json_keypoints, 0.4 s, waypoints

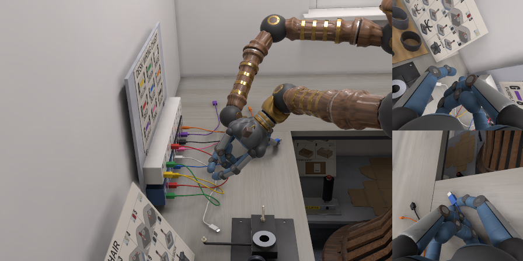R 524 -140 11, -51 -52 -68, 48 48 -73, 0, tips 0 27 137, 15 -5 177, 0 -26 93, -15 -6 178. L 672 413 244, 68 38 -63, 55 31 77, 0, tips 0 -27 137, 17 0 179, 0 26 94, -17 0 179. Base. Camera 508 1443 962, 17 -86 -49, -98 -17 -6
{"right": {"points": [586.1, -77.5, 92.7, 519.7, -145.1, 18.5, 529.2, -135.4, 3.8], "thumb": [0.0, 26.7, 136.5], "index": [15.1, -5.4, 177.4], "middle": [0.0, -26.0, 93.5], "ring": [-15.4, -5.6, 177.6]}, "left": {"points": [590.6, 367.1, 320.0, 677.2, 415.7, 251.9, 666.2, 409.5, 236.4], "thumb": [0.0, -26.6, 136.5], "index": [17.2, -0.3, 178.9], "middle": [0.0, 25.8, 93.5], "ring": [-17.3, -0.2, 178.9]}, "base": [0.0, 0.0, 0.000]}

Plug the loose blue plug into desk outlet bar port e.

{"right": {"points": [584.7, -79.9, 86.6, 518.5, -147.3, 12.0, 528.1, -137.5, -2.6], "thumb": [0.0, 34.6, 120.7], "index": [27.0, 13.3, 183.4], "middle": [0.0, -25.0, 110.1], "ring": [-26.5, 13.2, 182.5]}, "left": {"points": [590.9, 366.7, 320.2, 677.4, 415.3, 252.0, 666.4, 409.1, 236.5], "thumb": [0.0, -33.9, 121.7], "index": [17.8, -0.7, 178.4], "middle": [0.0, 24.5, 108.6], "ring": [-17.2, -0.2, 178.9]}}
